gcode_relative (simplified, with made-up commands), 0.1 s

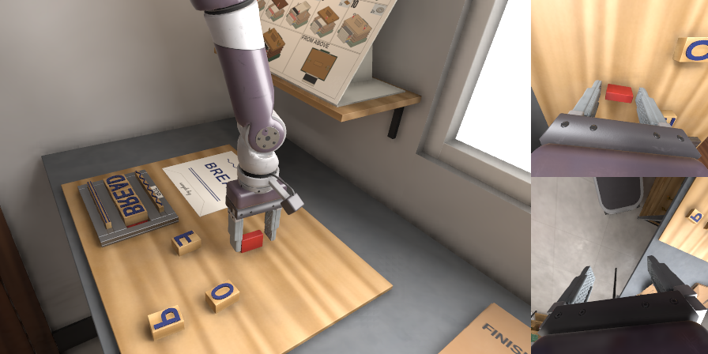R 347 -51 286, 0 0 -100, 0 100 0, 94. L 364 451 45, -1 -1 -100, -61 -79 1, 62. Base. Camera 569 -28 514, -31 78 -54, 91 40 6

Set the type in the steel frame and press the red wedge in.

T2 G91 G1 X0.0 Y0.0 Z0.0 A0.0 B0.0 C0.0 S32.9
